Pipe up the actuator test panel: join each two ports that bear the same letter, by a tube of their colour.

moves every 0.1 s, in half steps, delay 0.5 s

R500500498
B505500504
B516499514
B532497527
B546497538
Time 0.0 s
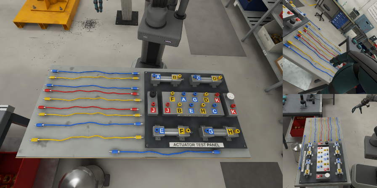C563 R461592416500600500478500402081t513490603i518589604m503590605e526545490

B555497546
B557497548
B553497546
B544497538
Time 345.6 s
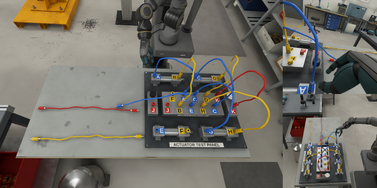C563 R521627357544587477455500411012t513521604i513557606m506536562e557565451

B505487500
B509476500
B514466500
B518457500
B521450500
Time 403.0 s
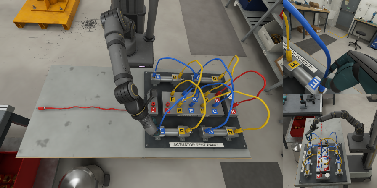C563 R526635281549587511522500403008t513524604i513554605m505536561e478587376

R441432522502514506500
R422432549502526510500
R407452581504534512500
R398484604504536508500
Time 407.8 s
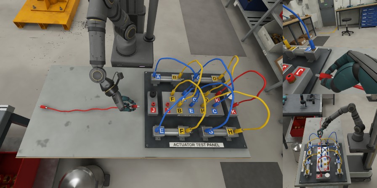C563 R500646309579561506498512401002t513529604i513551605m506537553e465574398

R502486500498492508500
R506470502499482518500
R512460508495472532500
R518460511492466542500t500512496
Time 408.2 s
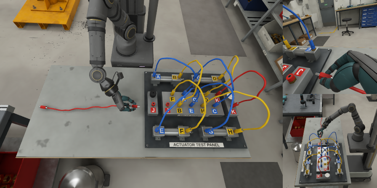C563 R501646309579561506499512401003t514529604i513551605m506538553e465574398

R525460517488462550500
R527462519484458555500
R529462521480456557500
R529466521476456557500
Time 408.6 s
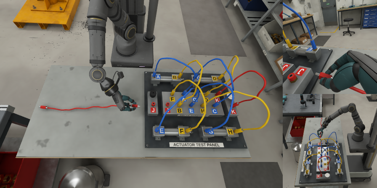C563 R501644309575566511504511401003t514529604i513551605m506538553e468573399

R529466521472456553500
R529470521470456551500
R527472521468454547500
R527474521466452543500
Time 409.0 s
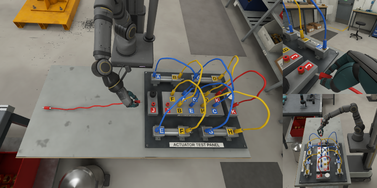C563 R504638312548586519525508403003t513529604i513551605m506538553e475570403

R527478519463450539500
R525480517461448535500
R524482513461448529500
R524484511461446525500
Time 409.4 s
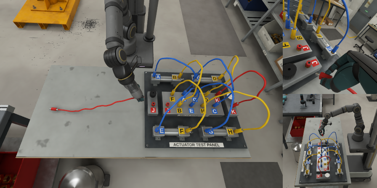C563 R509632316513599511548504412003t513529604i513551605m506538553e482567409

R524488509463442519500
R524490507465440515500
R526494503468438511500
R530496501470436509500
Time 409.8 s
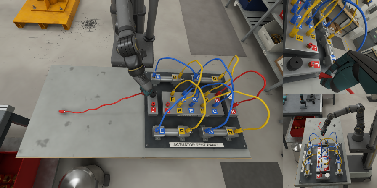C563 R513629319489599488572500431003t513529604i513551605m506538553e486565417

R534500497474432505500
R538500493478430503500
R540504489484430503500
R544506486488428502500
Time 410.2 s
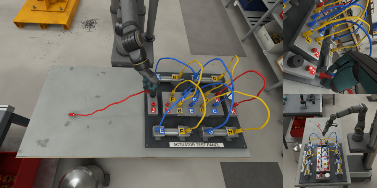C563 R517626320487591461592497460003t513529604i513551605m506538553e488565421

R545510484490428504500
R547514482492428504500
R547516482494430504500
R545520482496432504500t500512496
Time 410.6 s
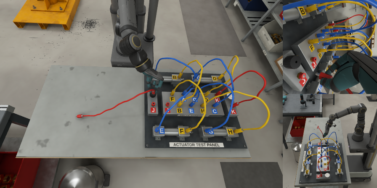C563 R524626319503584446600497501003t513528604i513551605m506538553e485566414

R539526485496440502500
R534534487494448500500t500515495i503485495
R522542491494464498500t500512496i502488496
R512546494496476498500
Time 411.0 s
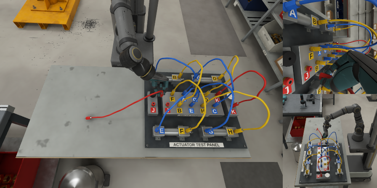C563 R533628316525581447590500544003t513528604i513551605m506538553e481571399

R504534498
hold
hold
hold
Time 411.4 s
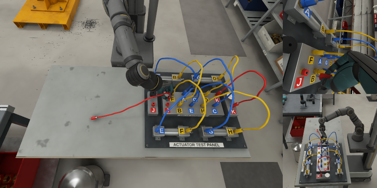C563 R541633314542580457569503573003t513528604i514550605m506538553e480579385

hold
hold
R498498500506500504500
R498496500512500510500
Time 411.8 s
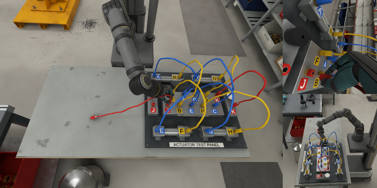C563 R542638313545579459563504577003t512528604i513550605m506537553e480581382

R500496498516500513500
R502498500516500513500
R500502500512500510500
R498506500506500504500
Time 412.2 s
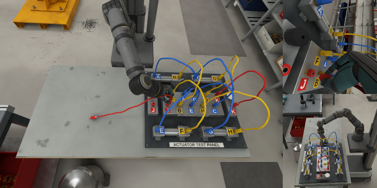C563 R542638313545579459563504577003t512528604i513550605m506537553e480581382

hold
hold
R500500500
hold
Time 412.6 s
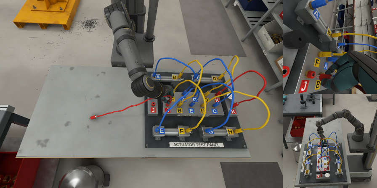C563 R542638313539586467563501578003t512528604i513550605m506537553e483584379

hold
hold
hold
R498498500
